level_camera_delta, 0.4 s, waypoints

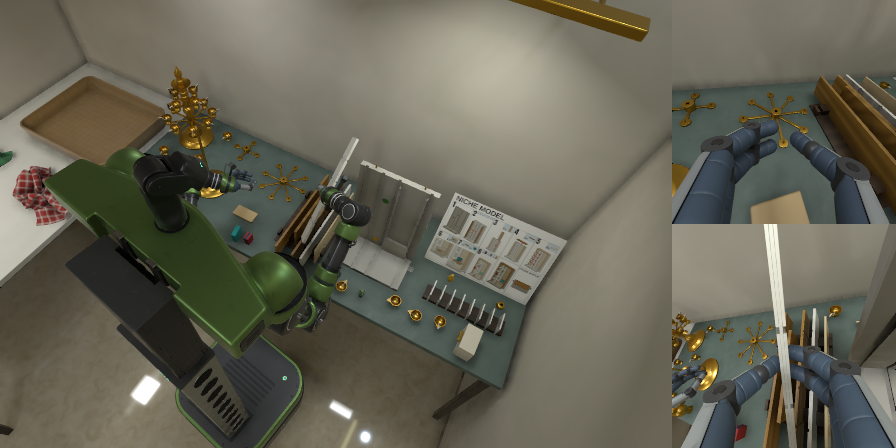R 55 1184 939, -4 67 74, 91 34 -25, 3, tips 0 -10 145, 12 10 146, -12 10 146. L -254 1303 1074, 63 52 59, 69 -2 -72, 13, tips 0 15 146, 12 -14 146, -12 -14 146. Base. Camera 2276, 5 83 56, 100 -6 0

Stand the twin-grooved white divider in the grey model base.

R533456427551504471497t500521489i500483492m500484493 L500500500500500500501t500500500i500500500m500500500
